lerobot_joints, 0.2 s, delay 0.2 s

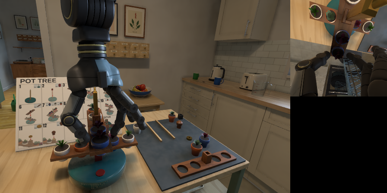R joints -48 35 -29 105 22 51 102, 605 276 203, -8 -2 -100, -8 -100 3, 50, tips 0 -38 176, 30 105 171, 0 35 179, -30 105 171. Torso joints 615. Camera 285 389 399, 75 -59 -29, -60 -80 5
{"j1.pos": -47.9, "j2.pos": 35.0, "j3.pos": -29.1, "j4.pos": 105.1, "j5.pos": 22.1, "j6.pos": 51.2, "j7.pos": 102.0, "grip.pos": 33, "thumb_x.pos": 0.0, "thumb_y.pos": -38.2, "thumb_z.pos": 175.9, "index_x.pos": 30.3, "index_y.pos": 105.2, "index_z.pos": 170.7, "middle_x.pos": 0.0, "middle_y.pos": 35.0, "middle_z.pos": 178.6, "ring_x.pos": -30.3, "ring_y.pos": 105.2, "ring_z.pos": 170.9, "t1.pos": 615.4}

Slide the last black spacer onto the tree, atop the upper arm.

{"j1.pos": -43.1, "j2.pos": 31.1, "j3.pos": -30.4, "j4.pos": 104.4, "j5.pos": 18.4, "j6.pos": 54.8, "j7.pos": 93.9, "grip.pos": 37, "thumb_x.pos": 0.0, "thumb_y.pos": -40.8, "thumb_z.pos": 175.9, "index_x.pos": 30.3, "index_y.pos": 124.0, "index_z.pos": 157.3, "middle_x.pos": 0.0, "middle_y.pos": 38.5, "middle_z.pos": 178.5, "ring_x.pos": -30.3, "ring_y.pos": 123.1, "ring_z.pos": 157.9, "t1.pos": 615.3}
